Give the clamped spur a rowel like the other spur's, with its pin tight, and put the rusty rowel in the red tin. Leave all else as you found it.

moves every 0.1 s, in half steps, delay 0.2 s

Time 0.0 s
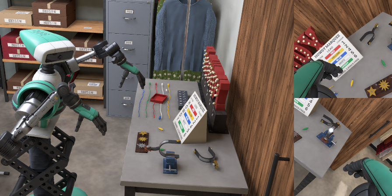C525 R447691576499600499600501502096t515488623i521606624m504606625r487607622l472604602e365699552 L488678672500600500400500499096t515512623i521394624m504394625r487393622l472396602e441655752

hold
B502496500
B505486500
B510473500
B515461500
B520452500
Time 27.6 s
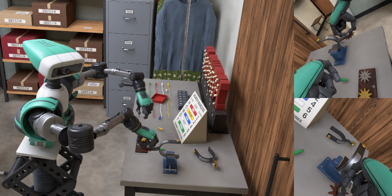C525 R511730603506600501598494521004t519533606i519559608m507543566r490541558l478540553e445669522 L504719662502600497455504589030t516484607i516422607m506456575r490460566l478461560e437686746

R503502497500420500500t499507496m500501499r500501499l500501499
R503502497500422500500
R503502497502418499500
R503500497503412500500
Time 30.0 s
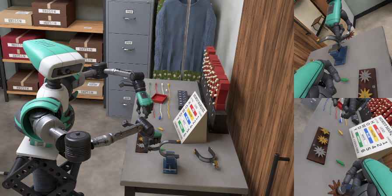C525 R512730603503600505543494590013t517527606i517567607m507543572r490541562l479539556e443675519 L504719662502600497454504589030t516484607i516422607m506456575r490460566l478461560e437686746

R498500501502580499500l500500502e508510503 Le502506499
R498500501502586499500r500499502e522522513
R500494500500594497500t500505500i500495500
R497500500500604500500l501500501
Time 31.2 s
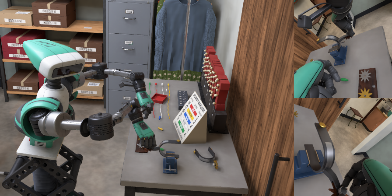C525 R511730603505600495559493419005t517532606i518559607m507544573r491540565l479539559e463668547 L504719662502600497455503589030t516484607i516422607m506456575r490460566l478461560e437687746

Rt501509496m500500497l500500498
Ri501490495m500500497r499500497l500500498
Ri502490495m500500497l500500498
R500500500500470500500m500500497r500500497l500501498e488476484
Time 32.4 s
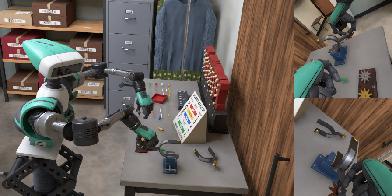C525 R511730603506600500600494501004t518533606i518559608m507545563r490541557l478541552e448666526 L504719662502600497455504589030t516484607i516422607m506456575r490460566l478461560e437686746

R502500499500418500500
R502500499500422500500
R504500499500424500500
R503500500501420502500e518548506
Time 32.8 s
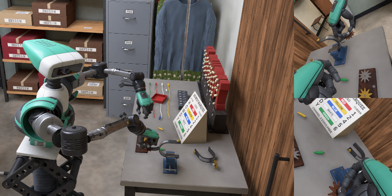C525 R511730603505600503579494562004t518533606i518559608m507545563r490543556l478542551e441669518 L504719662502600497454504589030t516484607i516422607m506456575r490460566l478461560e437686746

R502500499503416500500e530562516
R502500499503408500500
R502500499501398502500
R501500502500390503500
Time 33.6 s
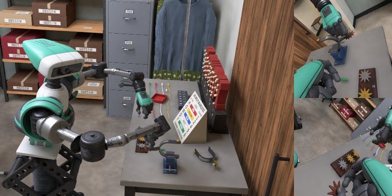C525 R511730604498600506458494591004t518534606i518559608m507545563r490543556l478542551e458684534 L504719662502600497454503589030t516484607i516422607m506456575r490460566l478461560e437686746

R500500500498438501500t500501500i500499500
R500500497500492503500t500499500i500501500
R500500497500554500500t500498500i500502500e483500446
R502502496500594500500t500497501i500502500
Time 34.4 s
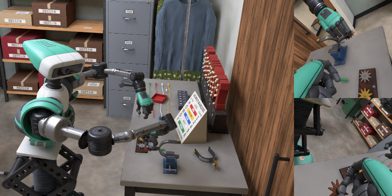C525 R512730604497600504448495585008t518531606i518563608m507545563r490543556l478542551e460682538 L504719662501600497455503589030t516484607i516422607m506456575r490460566l478461560e437686746

R499498498504602499500i500500501m500500506r500499503l501497504e437468438
R499498498503594497500i500499500m499501505r500500502l501499505
R497498500502586499500r500500502l501499504e461460473
R497498500503580500500r500500502
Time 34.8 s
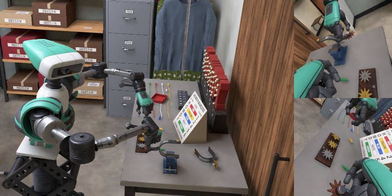C525 R512730603502600505524494597013t517527606i517568608m507543571r490541561l478540555e446678521 L504719662501600497455504589030t516484607i516422607m506456575r490460566l478461560e437686746

R496498501503578500500m500500501r500500502l500500502e489478496
R496502501500582500500r500500502e505512503
R500500500499588498500r500500502e522522513
R502498499500598497500t500505500i500495500r500499502
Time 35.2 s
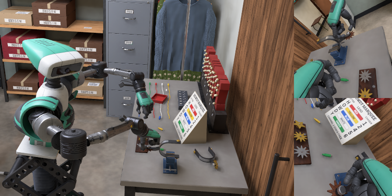C525 R511730603505600504579494561013t517527606i517567608m506543574r490541564l478539559e441673518 L504719662502600497455503589030t516484607i516422607m506456575r490460566l478461560e437686746

R498498501502606499500
R497496503500612500500
R497500503498614501500i501495500e575488591
R497500503497614500500t500497500i500499500
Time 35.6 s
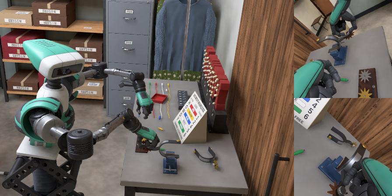C525 R511730603507600502600493504008t517531606i518564608m506543574r490540566l478539560e447674523 L504719662501600497455503589030t516484607i516422607m506456575r490460566l478461560e437686746

R495500504496614501500t501499499i501498498m500500499r500500499l501500499e561482608
R494498502497592503500t501503498i501496497m500500497r500500497l501500497e541470594
R496496501498556501500t501510497i501491496
R497498500498502501500t501508497i501492497m500500497r500500497l501500497
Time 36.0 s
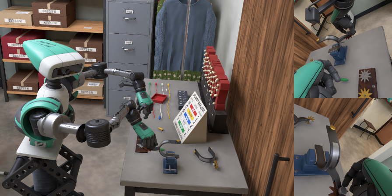C525 R511730603506600496571493430007t517530606i518561607m506543574r490540566l478539560e461672542 L504719662502600497454503589030t516484607i516422607m506456575r490460566l478461560e437686746

R499500498498442501500i502491497m500500497r500500497l501500497e478490456
R500500497498402501500t501507497i502491496m500500497
R502502496498388501500t500508497i501491496m500500497r500500497l500500498
R503502497497386500500m500500497r500501497l500500498e434506404
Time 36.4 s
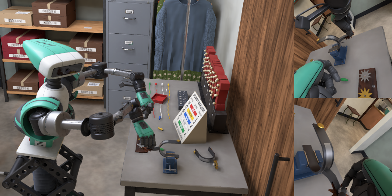C525 R511730603505600495567493426004t518533605i519560607m506543570r490540562l479539556e462668545 L504719662502600497455504589030t516484607i516422607m506456575r490460566l478461560e437686746

R503502497497386500500m500500497l500500498
R503502497498392501500
R503504497498400501500i502490495m500500497r500501498l500501498e446518443
R503504497500408500500
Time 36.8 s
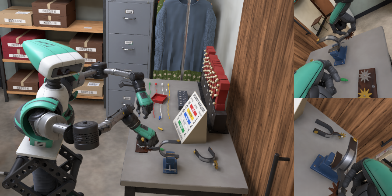C525 R511729603507600500600493498004t518533606i518559608m506544566r490540559l479539553e449669525 L503719662502600497454504589030t516484607i516422607m506456575r490460566l478461560e437686746

R503504497500414500500
R503504497500418500500t500508496m500501499r500501499l500501499
R504504499500420500500
R504504499500418500500
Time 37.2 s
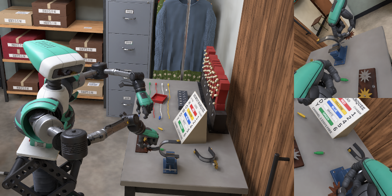C525 R511729603505600503579494562004t518533606i518559608m506544563r490541557l478540551e441673517 L504719662502600497454504589030t516484607i516422607m506456575r490460566l478461560e437687746

R504502499503412500500m500501500r499501499l500501500
R504502499501404502500
R503502500501394502500e561524561
R503502500501388502500
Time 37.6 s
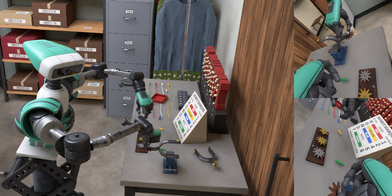C525 R511729604502600506522494597004t519533606i518559608m506545563r490542556l478542551e448680522 L504719662502600497454504589030t516484607i516422607m506456575r490460566l478461560e437687746

R501502502501386502500
R501502502501386502500e569504612
R501502502500386500500
R501502502500408500500t500504498i501495498
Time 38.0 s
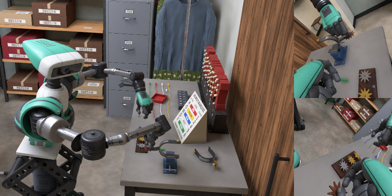C525 R511729604498600506455494589004t519533606i518559608m506545563r490543556l478542551e458682535 L504719662502600497455503589030t516484607i516422607m506456575r490460566l478461560e437686746

R501502502500446503500t500499500i500499500
R500502500500476503500i500501500
Rt500498500i500502500
Rt500497500i500503500
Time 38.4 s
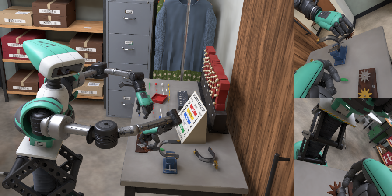C525 R511729604494600504411493545004t519533606i518559608m506545563r490543556l478542551e467682554 L504719662502600497455504589030t516484607i516422607m506456575r490460566l478461560e437686746

R500500500t500496500i500504500
Rt499496500i499506500m500499505r500498503l500499501
Ri499504500m500499506r500498506l501498505
R500500500500516500500m500500506r500499505l501499504
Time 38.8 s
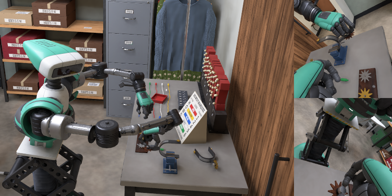C525 R511730604494600503410493542009t519530606i518563608m506545563r490543556l478542551e467682555 L504719662502600497455503589030t516484607i516422607m506456575r490460566l478461560e437686746

R502500499499558498500m500500506r500500503l501499506e479498439
R502500496500594500500m500499505r500500502
R499498496503610500500m500499504r500500502l501499503e444498385
R499498496503614500500r500500502l500500502
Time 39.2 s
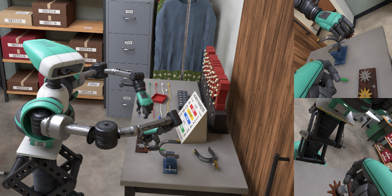C525 R512730604495600503418494557013t518527606i517566608m506544570r490541561l478540556e466682550 L504719662501600497454504589030t516484607i516422607m506456575r490460566l478461560e437686746

R500498497502614499500r500500502l500500501
R499498498502610499500r500500502l500500501e430484418
R499498498503602497500e434468435
R499498498503594497500r500500501
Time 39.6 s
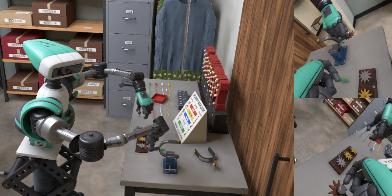C525 R512730603499600505485495599013t518527606i517567608m506543574r490541564l478539559e453682528 L504719662502600497455504589030t516484607i516422607m506456575r490460566l478461560e437686746

R499498498503586497500e460458471
R497498500502582499500
R497498500502580499500e488480495 Le502500499
R497500503502582499500e503510500 Le502500499
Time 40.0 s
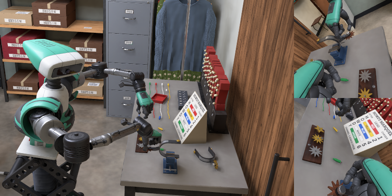C525 R512730603503600505551494586013t518527606i517567608m506543574r490541565l478539560e442674518 L504719662502600497454503589030t516484607i516422607m506456575r490460566l478461560e437686746

R498500501500586500500e520526511
R500498500499594498500t500505500i501495500
R498498501499604498500
R497498503500610497500i501495500
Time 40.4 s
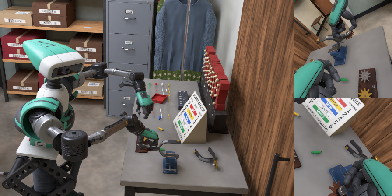C525 R511730603505600503591494542013t518527606i517567608m506543574r490541565l478539560e442674518 L504719662501600497455503589030t516484607i516422607m506456575r490460566l478461560e437686746

R497498503499614498500i500495500e574488589
R497498503497614500500t500501500
R495500504498614501500t500499499i500499499e563482610
R495500504498596501500t501503498i501497497m500500498r500500498l501500498e544470597
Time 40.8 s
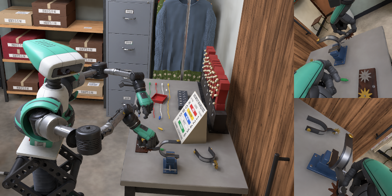C525 R511730603506600499594494466005t518532606i518561608m506543574r490541565l478539560e455674531 L504719662502600497455503589030t516484607i516422607m506456575r490460566l478461560e437686746

R496498501496560501500t501506497i502493496m500500497r500500497
R497498500496508501500i501493496m500500497l501500497
R499498498498448501500t500507497i501490496m500500497r500500497
R500498497498404501500t500507497m500500497r500500497l501500497e458488420
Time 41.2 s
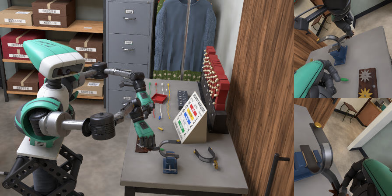C525 R511730603505600495554493416004t518533605i519560607m506543572r490541564l479539558e464670549 L504719662501600497455503589030t516484607i516422607m506456575r490460566l478461560e437686746

R502500496498388501500m500500497
R502500496498386501500t500508496m500500497r500501497l500500498e434504404
R503500497500388500500m500500497l500500498
R503500497500392500500
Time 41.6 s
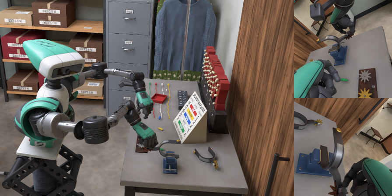C525 R511730603506600497590493457004t518533606i518559608m506543568r490540560l479539555e457669535 L504719662502600497455504589030t516484607i516422607m506456575r490460566l478461560e437686746

R503502497500398500500m500500497r500501498l500501498e445514445
R503502497500406500500
R503502497502414499500
R503502497502420499500m500501499r500501499l500501499
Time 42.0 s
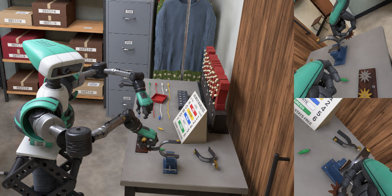C525 R511730603505600501594494533004t518533606i518559608m506544565r490541558l479540553e444671520 L504719662502600497454504589030t516484607i516422607m506456575r490460566l478461560e437686746

R504502499500422500500
R504502499500420500500e516516510
R504500499502420499500
R504500499501416502500
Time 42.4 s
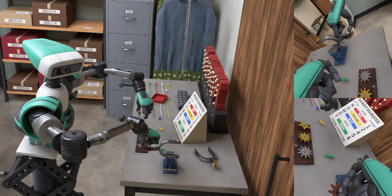C525 R511730603504600504560494580004t519533606i518559608m506544563r490542557l478541552e441674518 L504719662502600497454504589030t516484607i516422607m506456575r490460566l478461560e437686746

R503500500501402502500
R504500502501392502500e568520573
R503500503501388502500
R503500503500386500500
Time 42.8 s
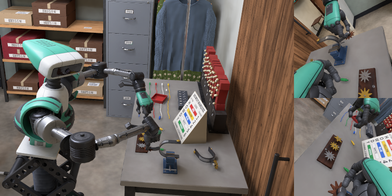C525 R511730604500600506491494599004t519533606i518560608m506544563r490543556l478541551e453680528 L504719662502600497454504589030t516484607i516422607m506456575r490460566l478461560e437686746

R501500502500386500500e566502617
R500500503498398501500t499505498i501493497
R500500503498432501500t500501499i501498499
R501500502500478503500t500499500i500501500
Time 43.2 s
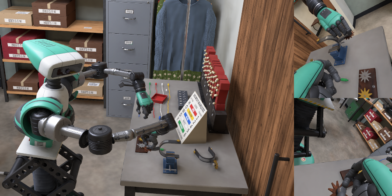C525 R511730604496600505428494569004t519534606i518560608m506544563r490543556l478541551e463681545 L504719662502600497455503589030t516484607i516422607m506456575r490460566l478461560e437686746

R502500499500540500500t500498500i500502500e490498464
R502500499500588500500t500497501i500502500
R500500494501610502500t500497501i500503500e446498388
R499498496503614500500t499495500i499506499m500499503r500499502l500500501
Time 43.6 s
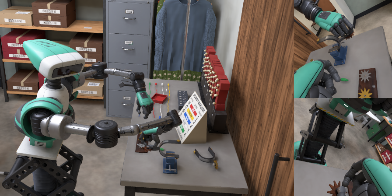C525 R511730604495600504417494556005t519533606i518561608m506544563r490543556l478541551e466681550 L504719662502600497455504589030t516484607i516422607m506456575r490460566l478461560e437686746

R500496497503614500500t499497500i499504500m500500506r500499504l500499504e428488401
R499498498503610500500m500499507l500499503
R499498498502602499500t499500500m500500506r500497504l501498505e434470435
R499500498502596499500m500500505r500499505l501499504
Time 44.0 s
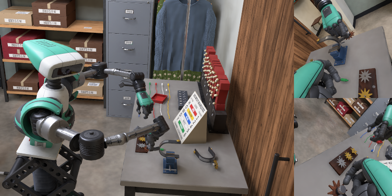C525 R512730603499600505483495598013t519528606i517566608m506544566r490542558l478541553e453680528 L504719662501600497455503589030t516484607i516422607m506456575r490460566l478461560e437686746

R499498498503588497500r500499505l501499504e461460473
R497498500503580497500m500500502
R496498501502576499500
R496500501500578500500m500500501e500496500 Le500502500
